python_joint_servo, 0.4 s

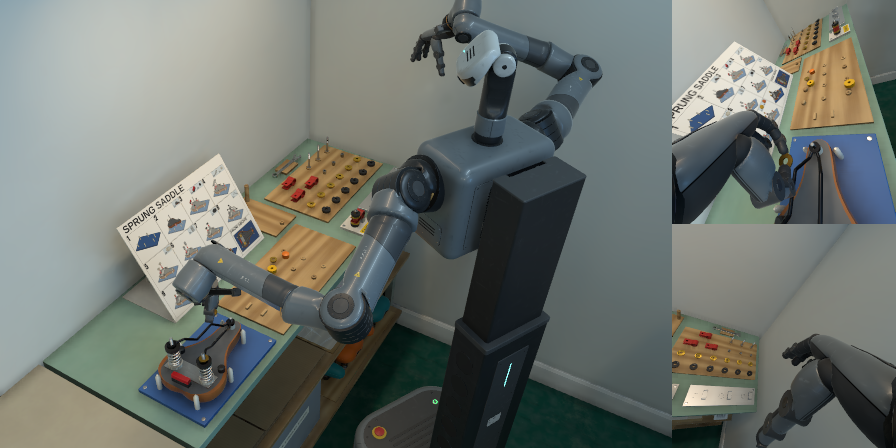R joints 61 87 -32 123 80 -85 53, 550 -254 501, 0 0 -100, 100 0 0, 96, tips 17 -13 122, 29 106 123, 6 107 125, -18 107 121. L joints -43 51 37 105 92 -66 -53, 285 586 138, -3 0 -100, -91 42 3, 6, tips 17 -29 108, 25 -59 109, 6 -44 64, -13 -42 57. Torso joints 759. Base. Camera -789 953 1287, 65 -44 -62, -54 -84 3
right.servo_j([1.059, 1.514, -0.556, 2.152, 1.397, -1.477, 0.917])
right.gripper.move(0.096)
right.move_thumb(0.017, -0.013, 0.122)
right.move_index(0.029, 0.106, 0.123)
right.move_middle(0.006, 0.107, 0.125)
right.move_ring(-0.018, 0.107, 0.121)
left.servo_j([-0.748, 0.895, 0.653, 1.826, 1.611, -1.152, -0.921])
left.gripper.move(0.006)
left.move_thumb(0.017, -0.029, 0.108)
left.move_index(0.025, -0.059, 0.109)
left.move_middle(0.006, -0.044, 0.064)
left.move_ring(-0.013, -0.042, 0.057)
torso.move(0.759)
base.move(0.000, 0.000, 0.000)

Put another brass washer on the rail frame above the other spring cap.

right.servo_j([1.060, 1.514, -0.555, 2.151, 1.398, -1.478, 0.916])
left.servo_j([-0.712, 0.973, 0.752, 1.575, 1.668, -1.211, -0.950])
left.gripper.move(0.000)
left.move_thumb(0.018, -0.036, 0.105)
left.move_index(0.025, -0.053, 0.107)
left.move_middle(0.006, -0.044, 0.065)
